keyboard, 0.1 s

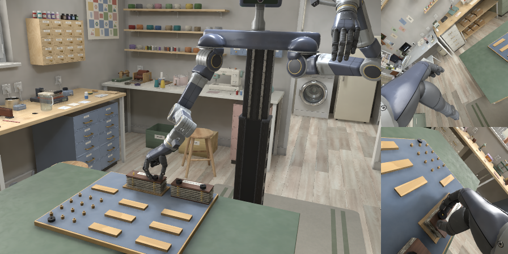R -124 569 1201, 0 100 -1, -100 0 5, 25, tips 14 27 125, 24 66 125, 7 67 126, -11 43 56, -22 42 51. L 462 70 1059, 0 100 0, 36 0 93, 96, tips 15 12 123, 21 -106 124, 4 -106 125, -13 -107 122, -28 -104 102. Base. Camera 1482, 1 29 96, 100 -3 0

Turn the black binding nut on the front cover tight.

R> q5 z8 index 0 -2 0 ring 1 -1 4 little -1 1 1
